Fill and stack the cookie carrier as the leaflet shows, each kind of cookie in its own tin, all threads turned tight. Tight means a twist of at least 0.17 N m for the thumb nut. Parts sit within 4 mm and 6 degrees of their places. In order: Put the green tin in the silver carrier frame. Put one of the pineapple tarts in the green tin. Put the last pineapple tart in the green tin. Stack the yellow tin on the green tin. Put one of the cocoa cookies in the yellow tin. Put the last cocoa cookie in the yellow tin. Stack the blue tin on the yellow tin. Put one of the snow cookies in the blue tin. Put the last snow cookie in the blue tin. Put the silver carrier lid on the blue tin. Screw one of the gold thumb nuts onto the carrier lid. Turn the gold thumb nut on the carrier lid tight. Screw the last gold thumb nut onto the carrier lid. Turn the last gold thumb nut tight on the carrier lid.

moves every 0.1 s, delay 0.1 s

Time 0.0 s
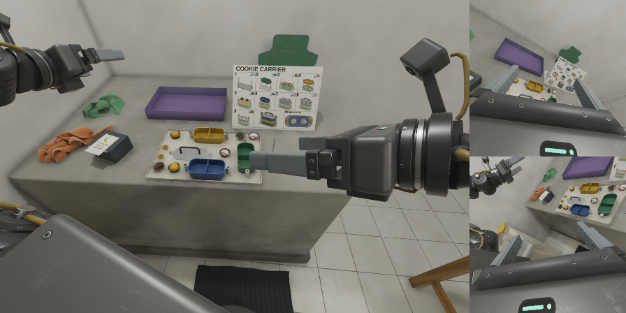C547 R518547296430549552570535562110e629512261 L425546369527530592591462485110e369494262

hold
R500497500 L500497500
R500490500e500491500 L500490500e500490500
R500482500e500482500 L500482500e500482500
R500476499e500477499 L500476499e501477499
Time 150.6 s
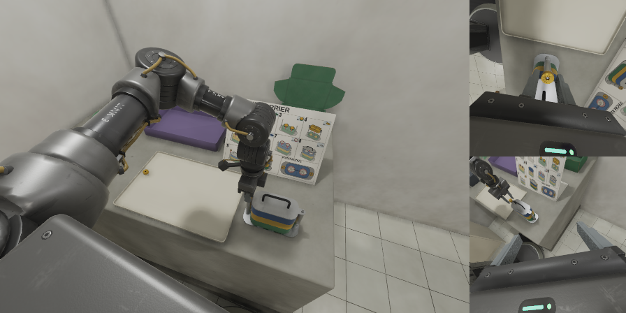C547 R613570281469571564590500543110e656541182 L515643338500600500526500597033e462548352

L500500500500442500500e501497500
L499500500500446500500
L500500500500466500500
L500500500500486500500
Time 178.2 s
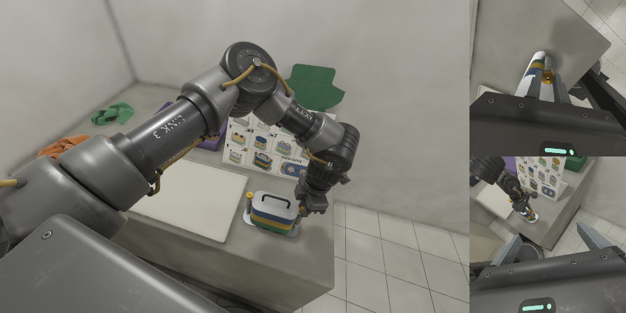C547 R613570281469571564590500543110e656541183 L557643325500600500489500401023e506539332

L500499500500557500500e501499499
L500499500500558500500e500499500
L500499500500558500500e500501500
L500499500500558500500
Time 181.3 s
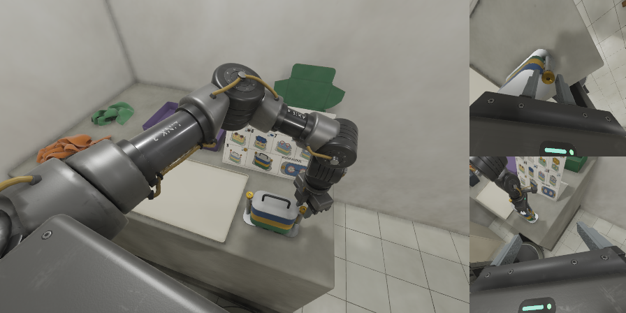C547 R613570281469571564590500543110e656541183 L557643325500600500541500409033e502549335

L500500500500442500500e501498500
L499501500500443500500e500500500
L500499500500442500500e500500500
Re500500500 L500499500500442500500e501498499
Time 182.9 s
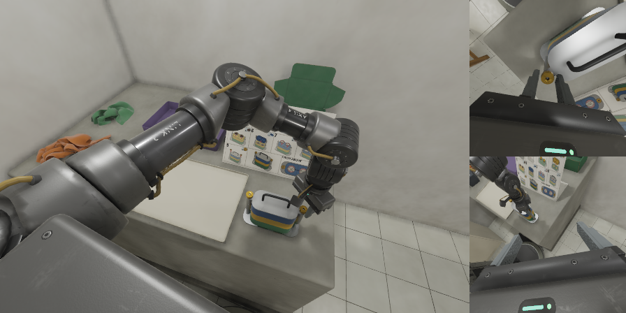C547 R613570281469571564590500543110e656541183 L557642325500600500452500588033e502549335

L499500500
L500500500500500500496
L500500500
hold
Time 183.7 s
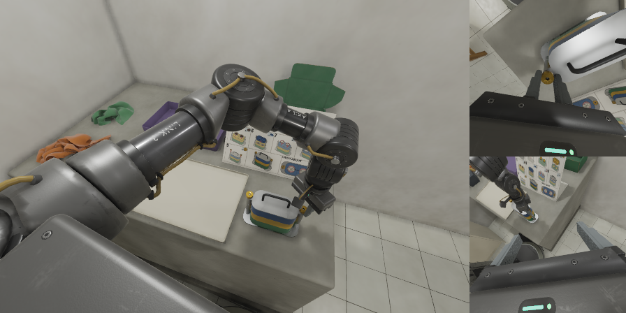C547 R613570281469571564590500543110e656541183 L557642325500600500451500587023e502550335

hold
L500500500500513500500e502494500
L500500500500535500496
L500500500500551500500
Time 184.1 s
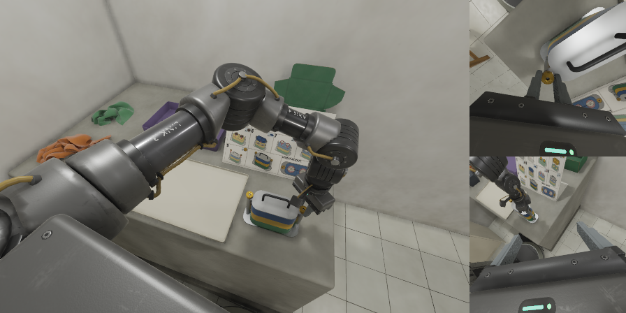C547 R613570281469571564590500543110e656541182 L557643325500600500462500593023e502550335

L500500500500557500500e505484495
L500500500500558500500
L500500500500558500500
L500500500500558500500e507484493
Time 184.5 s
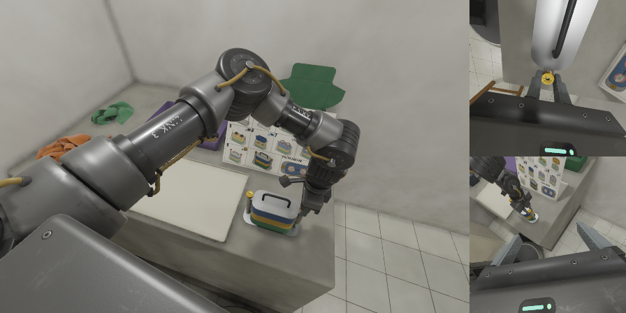C547 R613569281469571564590500543110e656541183 L557642325500600500541500591023e504542333

L500500500500558500500e505489495
L500500500500558500500e501497499
L500500500500558500500e500500500
L500500500500558500500e500500500
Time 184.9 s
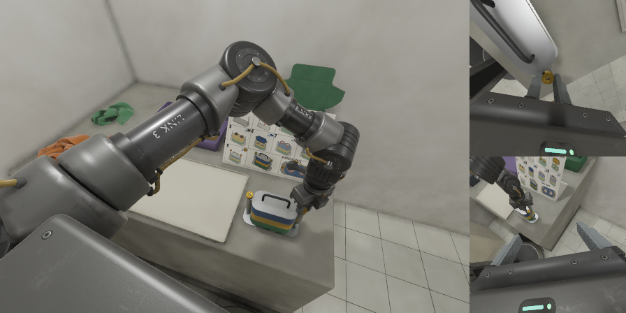C547 R613570281469571564590500543110e656541182 L557643325500600500595500530023e505539332

L499500500500558500500e500500500
L499500500500557500500e500499500
L499500500500558500500e500500500
L499500500500558500500e501499499
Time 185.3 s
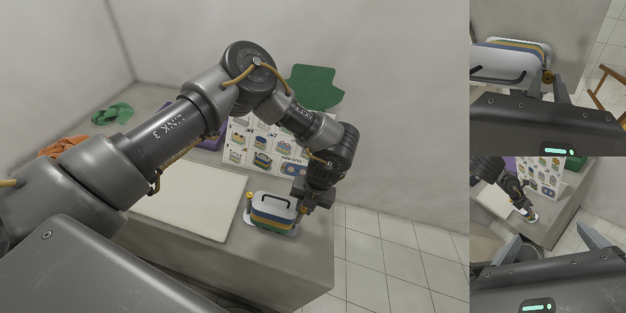C547 R613570281469571564590500543110e656541182 L557643325500600500586500449023e505539332

L499499500500557500500e501499499
L499499500500558500500e499501501
L499499500500558500500
L499499500500557500500e500499500
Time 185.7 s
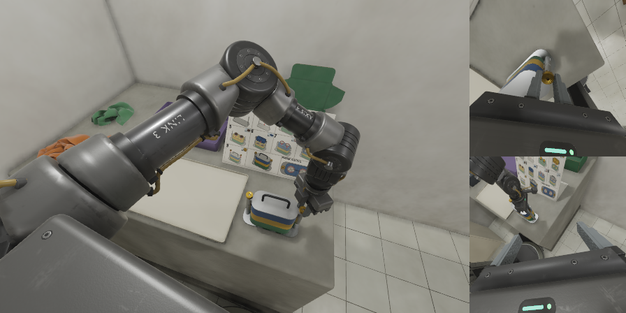C547 R613570281469571564590500543110e656541182 L557643325500600500520500402023e505539331

L499499500500557500500e498502502
L499499500500557500500e499500501
L499499500500558500500e500499500
L499499500500558500500e499501501
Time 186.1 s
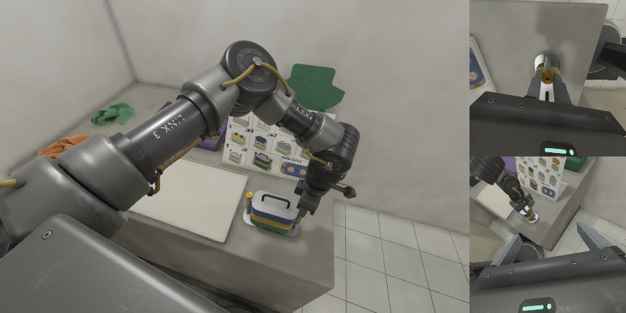C547 R613570281469571564590500543110e656541182 L557643324500600500441500419023e505539331

L499499500500557500500
L499499500500557500500
L499499500500558500500
L499499500500546500500
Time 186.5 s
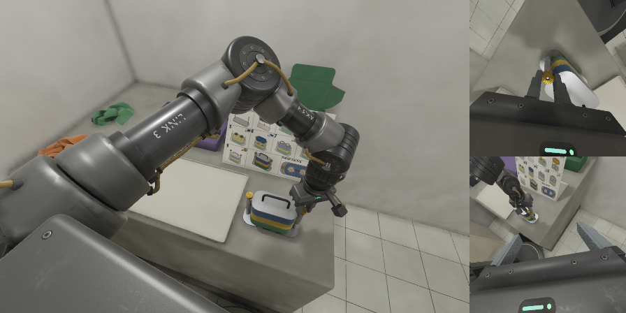C547 R613570281469571564590500543110e656541182 L557643324500600500401500489023e506537331

L499499500500523500500
hold
hold
L500499500500500500510
hold
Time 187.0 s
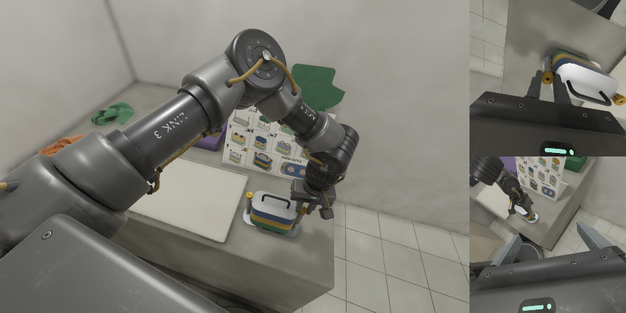C547 R613570281469571564590500543110e656541182 L557643324500600500402500520023e507534329

hold
hold
L499500500500496500500
L499500500500477500500
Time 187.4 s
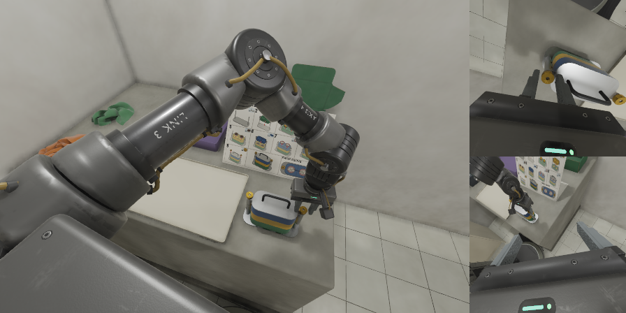C547 R613570281469571564590500543110e656541182 L557643325500600500402500520033e508534329

L500500500500456500500
L500500500500444500500
L500500501500443500500
L500500500500443500500
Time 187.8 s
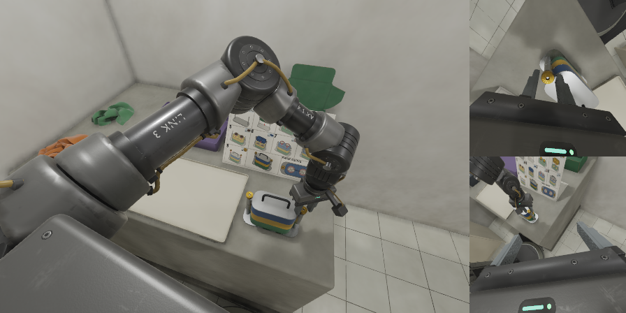C547 R613570281469571564590500543110e656541182 L557643324500600500405500468033e506538331

L499500500500443500500
L500500500500443500500
L500500500500443500500
L499500500500443500500
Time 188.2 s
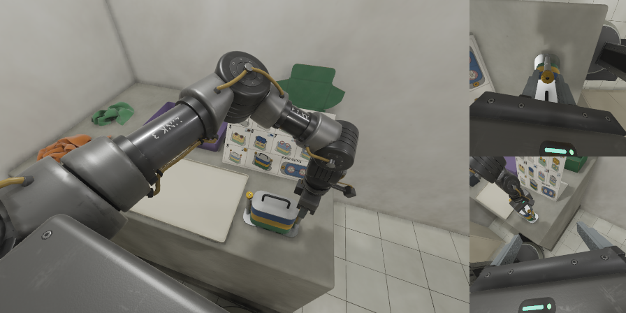C547 R613570281469571564590500543110e656541182 L557643325500600500460500408033e503545334

L499500500500442500500
Re500500499 L500500500500442500500e500506500
Re500500499 L500500500500443500500e502499499
Re500500500 L500500500500443500500e501499499
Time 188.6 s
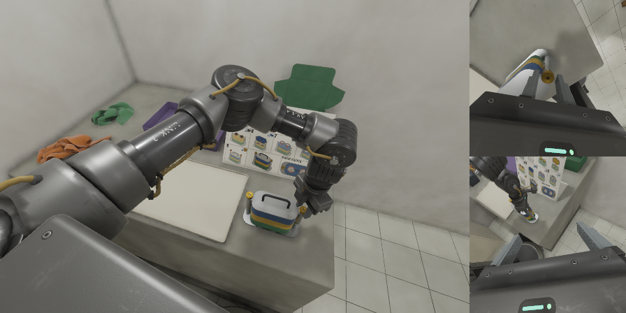C547 R613570281469571564590500543110e656541182 L557643324500600500542500409033e502550335

L500500499500442500500e501499500
L500500500500443500500e501499500
L500500500500443500500e501500500
L499500500500442500500e500499500
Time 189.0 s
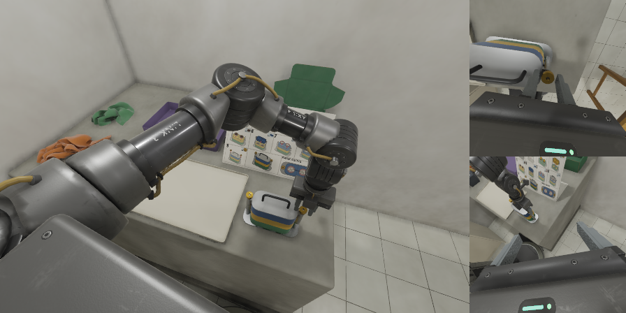C547 R613570281469571564590500543110e656541182 L557643325500600500595500469033e502549335

L499500500500442500500e500501501
L500500500500442500500e501500500
L500499500500442500500e500502500
L500500500500442500500e501501500
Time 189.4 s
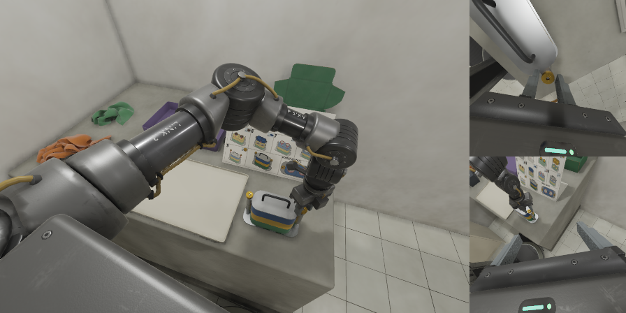C547 R613570281469571564590500543110e656541182 L557643325500600500587500550033e502549335

L500500500500442500500e501501500
L500500500500442500500e501498499
L499500499500442500500e501498500
L500499500500443500500e500501501
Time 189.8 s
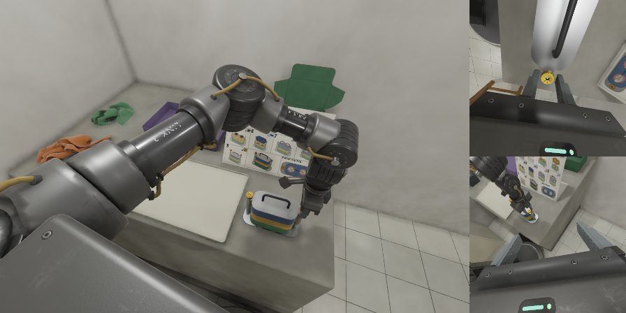C547 R613570281469571564590500543110e656541182 L557643325500600500520500598033e502550335

Re500499500 L500500500500447500500e499502501
L499500500499465500500
hold
L499501500500498500500
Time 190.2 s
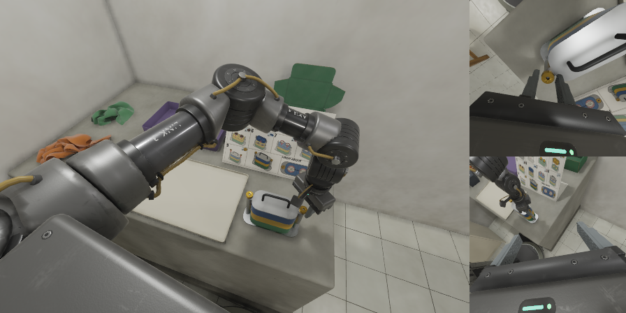C547 R613570281469571564590500543110e656541182 L557643325500600500452500588033e502550335

L500500500501500500496
hold
hold
L500500500500500500496
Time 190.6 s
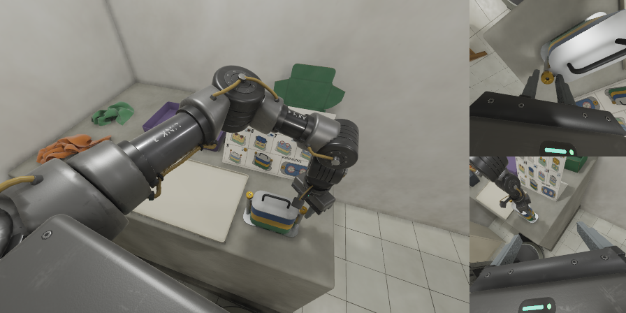C547 R613570281469571564590500543110e656541182 L557643325500600500451499587029e502550335

hold
L500500500500500500496
hold
hold
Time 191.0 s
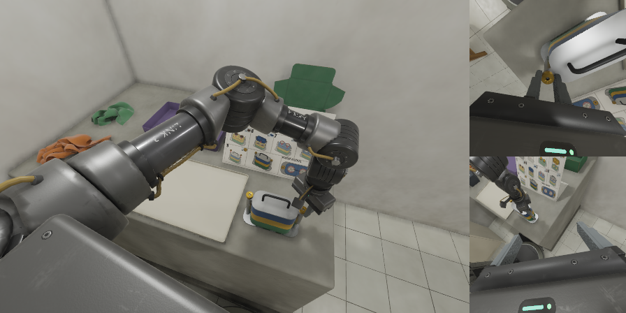C547 R613570281469571564590500543110e656541182 L557643325500600500451499587023e502550335

L500499500500504499500
L500499500500523500496
L500499500500545500500e503487498
L500499500500555500500
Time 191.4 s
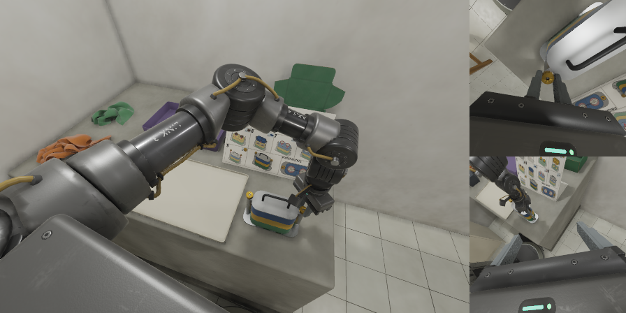C547 R613570281469571564590500543110e656541182 L557643324500600500471500596023e502550335

L500499500500557500500e505481495
L500499500500558500500
L500499500500558500500
L500499500500558500500
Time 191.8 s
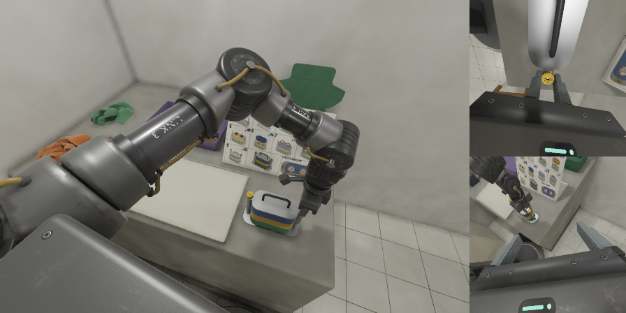C547 R613570281469571564590500543110e656540182 L557643325500600500551500586023e504542333

L500499500500558500500e504491496
L500499500500557500500e502495498
L500499500501558500500e501497499
L499499500501557500500e500500500
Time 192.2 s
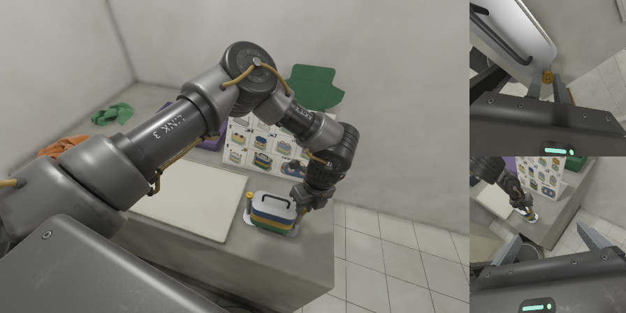C547 R613570281469571564590500543110e656541182 L557643325500600500598500520023e505539332

L499499500500557500500e499501501
L499499500500557500500e501499499
L499499500500558500500e501499499
L499499500500558500500e499501501
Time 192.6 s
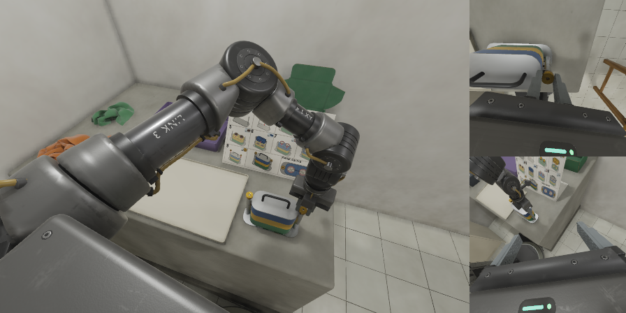C547 R613570281469571564590500543110e656541182 L557643325500600500581500441023e505539331

L499499500500557500500e501499499
L499499500500557500500e501499499
L499499500500558500500e499501501
L499499500500558500500e500500500
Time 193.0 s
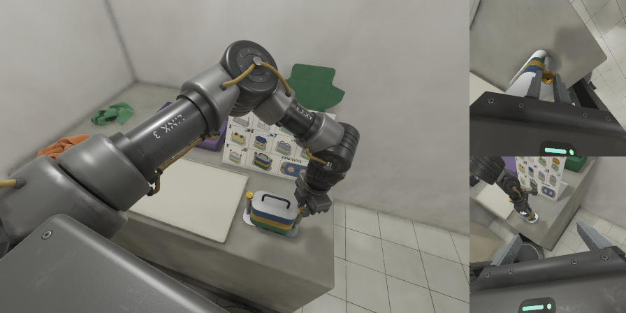C547 R613570281469571564590500543110e656541182 L557643325500600500510500401023e505539331

L499499500500557500500e500500500
L499499500500557500500e500501500
L499499500500558500500e501499499
L499499500500558500500e500499500
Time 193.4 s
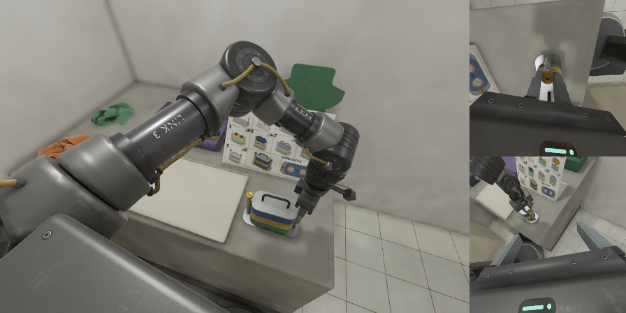C547 R613570281469571564590500543110e656541182 L557643325500600500433500425023e505539332

L499499500500558500500
L499499500500558500500
L499499500500555500500
L499499500500535500500
